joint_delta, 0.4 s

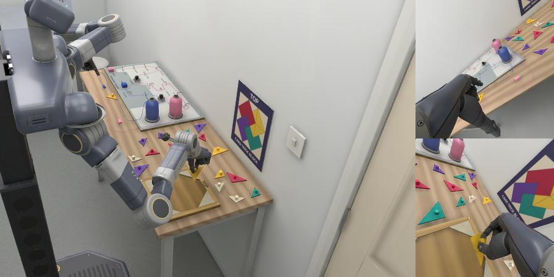R joints 47 49 -85 96 42 -61 11, 506 -91 88, 0 0 -100, 82 57 0, 2, tips 15 34 124, 16 57 125, 6 44 66, -10 41 59, -22 41 54. L joints 37 102 103 97 -73 -101 -132, 238 563 222, 0 0 -100, -100 0 0, 72, tips 15 12 123, 15 -106 124, 6 -44 74, -10 -40 66, -22 -39 60. Torso joints 661. Base. Camera -54 -1153 1094, 40 71 -58, 89 -44 8

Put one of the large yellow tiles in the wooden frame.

R678489436528581532344498t501504499i501496499m500500500r500500501l501499501 L499499500500501501500499t500500500i500500500m500500500r500500500l500500500 B500500500
